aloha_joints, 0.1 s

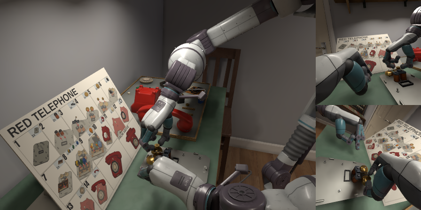R joints 63 38 -66 101 31 -58 40, 716 -65 36, 5 1 -100, 92 39 5, 9, tips 24 37 133, 26 79 135, 9 54 92. L joints 49 37 -46 79 125 -29 -56, 773 83 56, 14 -71 -69, -70 42 -57, 0, tips 30 -53 101, 26 -59 153, 8 -54 93. Torso joints 523. Base. Camera 924 523 503, -31 -84 -44, -94 34 1
[0.854, 0.638, -0.804, 1.380, 2.186, -0.512, -0.975, 0.00, 0.030, -0.053, 0.101, 0.026, -0.059, 0.153, 0.008, -0.054, 0.093, 1.093, 0.664, -1.160, 1.770, 0.545, -1.017, 0.699, 0.08, 0.024, 0.037, 0.133, 0.026, 0.079, 0.135, 0.009, 0.054, 0.092, 0.523, 0.000, 0.000, 0.000]

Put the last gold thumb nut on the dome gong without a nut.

[0.854, 0.639, -0.804, 1.381, 2.186, -0.511, -0.975, 0.00, 0.030, -0.055, 0.100, 0.025, -0.061, 0.154, 0.008, -0.054, 0.093, 1.115, 0.675, -1.168, 1.790, 0.561, -1.031, 0.707, 0.10, 0.024, 0.035, 0.133, 0.025, 0.081, 0.135, 0.009, 0.054, 0.093, 0.523, 0.000, 0.000, 0.000]
